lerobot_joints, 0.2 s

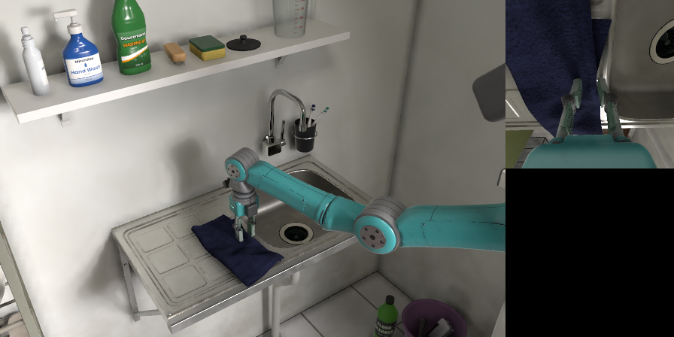R joints -21 59 40 0 -98 21, 1050 286 850, 0 0 -100, 0 -100 0, 27. Camera 87 851 1790, 71 -44 -54, -54 -84 -2
{"j1.pos": -20.9, "j2.pos": 59.1, "j3.pos": 39.6, "j4.pos": 0.0, "j5.pos": -98.4, "j6.pos": 20.8, "grip.pos": 28}

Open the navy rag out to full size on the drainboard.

{"j1.pos": -20.9, "j2.pos": 59.1, "j3.pos": 39.4, "j4.pos": -0.1, "j5.pos": -98.2, "j6.pos": 20.8, "grip.pos": 27}
